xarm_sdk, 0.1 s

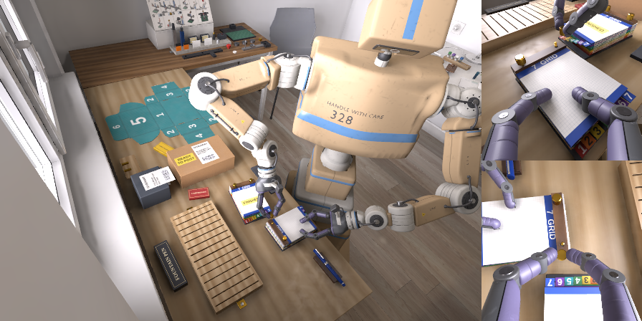R 354 -215 77, 40 30 -87, 59 -81 -1, 10, tips 0 -13 146, 0 13 146. L 349 -94 45, 10 -87 -49, -99 -11 0, 24, tips 0 21 146, 0 -20 147. Base. Camera 926 -235 914, -68 -13 -72, -25 96 7
right.set_servo_cartesian([353.9, -214.7, 76.6, -179.6, -29.9, 36.2])
right.set_gripper_position(64)
right.move_thumb(0.0, -13.3, 145.6)
right.move_index(0.0, 12.8, 146.5)
left.set_servo_cartesian([348.9, -94.3, 45.3, 179.6, -60.6, -83.1])
left.set_gripper_position(159)
left.move_thumb(0.0, 20.5, 145.9)
left.move_index(0.0, -19.7, 146.7)
base.move(0.0, 0.0, 0.0)

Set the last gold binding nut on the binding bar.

right.set_servo_cartesian([360.5, -210.9, 74.2, -179.5, -29.9, 36.1])
right.set_gripper_position(0)
right.move_thumb(0.0, -8.0, 143.6)
right.move_index(0.0, 5.5, 143.4)
left.set_servo_cartesian([347.9, -92.8, 38.9, 179.5, -59.8, -83.0])
left.set_gripper_position(176)
left.move_thumb(0.0, 20.5, 147.0)
left.move_index(0.0, -21.2, 147.5)
